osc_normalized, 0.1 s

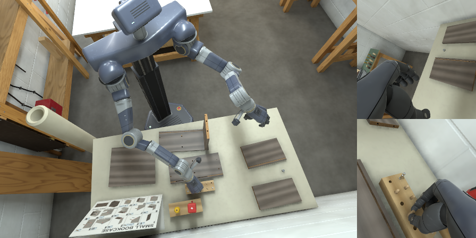R 691 -144 836, 0 1 -100, 100 9 0, 0, tips 15 36 124, 17 55 126, 7 44 68, -10 41 60, -22 40 55. L 614 268 1118, -9 16 -98, -87 -49 0, 62, tips 15 -8 124, 21 -85 126, 4 -85 125, -12 -86 121, -27 -88 109. Base. Camera 745 -202 2031, -37 16 -91, 55 83 -8

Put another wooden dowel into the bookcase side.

[0.000, 0.001, 0.036, 0.000, 0.000, 0.000, 1.00, 0.000, 0.000, 0.000, 0.000, 0.000, 0.000, 0.000, 0.000, 0.000, 0.000, 0.000, 0.000, 0.000, 0.000, 0.000, 0.000, 0.000, 0.000, 0.000, 0.000, 0.000, -0.30, 0.000, 0.000, 0.000, 0.000, 0.000, 0.000, 0.000, 0.000, 0.000, 0.000, 0.000, 0.000, 0.000, 0.000, 0.000, 0.000, 0.000, 0.000]
